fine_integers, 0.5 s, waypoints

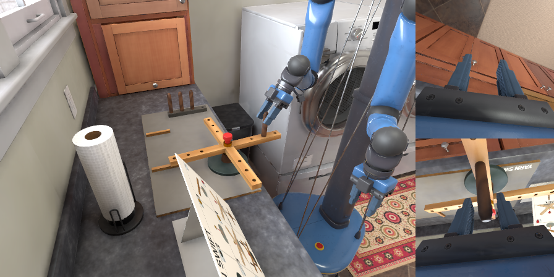R 430 27 178, 56 5 -83, -8 100 0, 41. L 301 421 70, 4 4 -100, -22 98 3, 45. Base. Camera 860 797 683, -21 -80 -56, -96 28 -4
43004,2746,17791,-983,25441,336,4053,30085,42111,6994,-3417,30821,480,4481,0,0,0

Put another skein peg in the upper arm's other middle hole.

43082,2752,19055,-982,25449,337,4053,30087,42122,6978,-3417,30824,476,4481,16,-5,-1
